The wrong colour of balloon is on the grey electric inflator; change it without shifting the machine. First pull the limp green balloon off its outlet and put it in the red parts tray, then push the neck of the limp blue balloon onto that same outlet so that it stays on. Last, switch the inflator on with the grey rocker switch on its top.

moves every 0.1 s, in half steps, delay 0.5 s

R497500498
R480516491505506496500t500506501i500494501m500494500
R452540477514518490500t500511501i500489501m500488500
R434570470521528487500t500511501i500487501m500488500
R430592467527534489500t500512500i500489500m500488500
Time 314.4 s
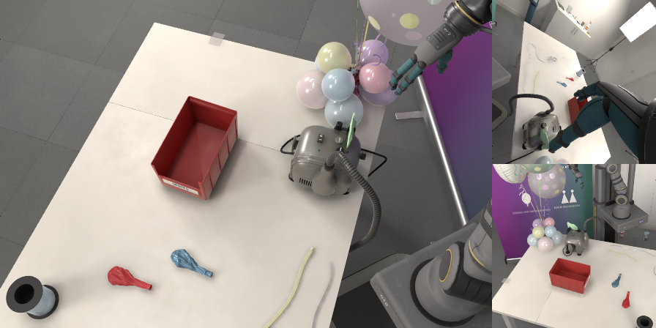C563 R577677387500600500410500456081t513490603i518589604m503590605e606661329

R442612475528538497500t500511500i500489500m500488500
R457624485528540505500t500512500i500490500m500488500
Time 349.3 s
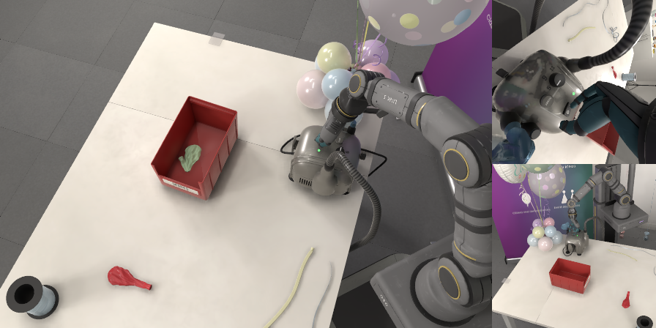C563 R543755404490587548444535425017t512518604i513560605m505537562e590667340

R471432493
R482460495
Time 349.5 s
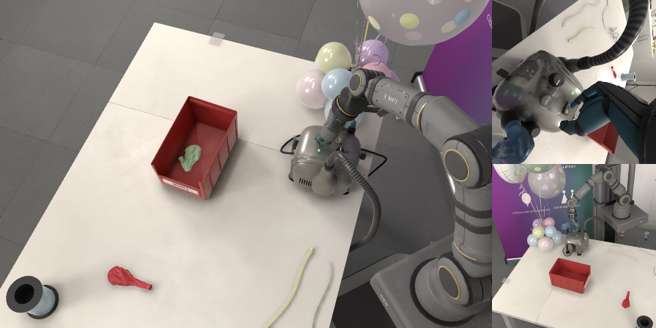C563 R543753404490587548444535425017t512518604i512560605m505537562e590667340

hold
hold
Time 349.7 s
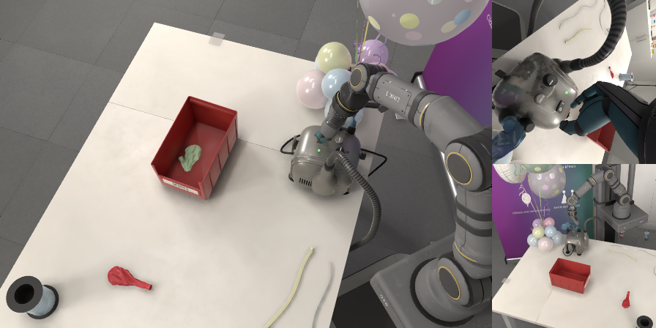C563 R542747404490587548444535425018t512518604i512561605m505537562e590666338

hold
hold
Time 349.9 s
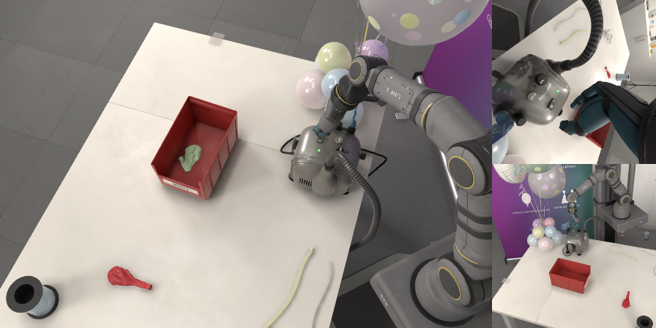C563 R540741403490587548444535425018t512518604i512561605m505537562e590665336

hold
hold
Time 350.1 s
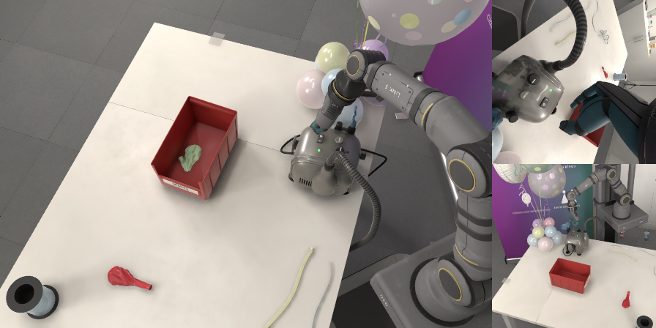C563 R538736403491587548444535425018t512518604i512561605m505537562e589664335

hold
hold
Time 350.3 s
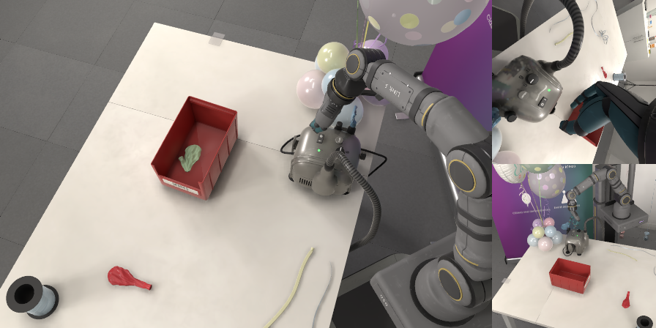C563 R538736403491587548444535425018t512518604i512561605m505537562e589664334

hold
hold
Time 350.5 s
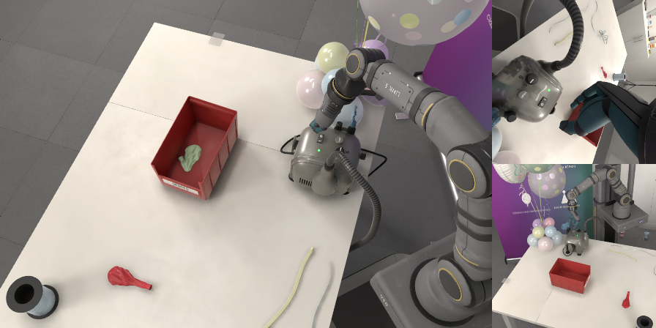C563 R538736403491587548444535425018t512518604i512561605m505537562e589664334

hold
hold
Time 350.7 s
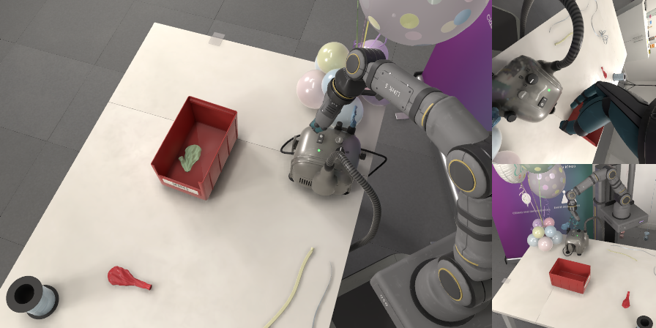C563 R538736403490587548444535425018t512518604i512561605m505537562e589664334

hold
hold
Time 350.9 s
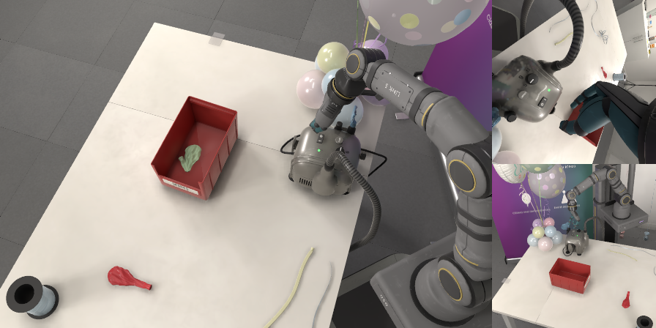C563 R538736403490587548444535425018t512518604i512561605m505537562e589664334

done
